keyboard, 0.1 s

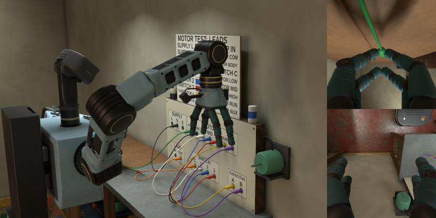R 119 307 1107, 0 100 0, -46 0 89, 112, tips 19 -66 131, 19 66 131, -19 66 131, -19 -66 131. L -306 621 2010, -43 64 63, -83 0 -56, 8, tips 18 12 130, 19 -12 131, -19 -7 129, -19 7 129. Base. Camera 691, -1 20 98, 100 3 0

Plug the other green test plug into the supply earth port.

L> d6 r14 e3 x8
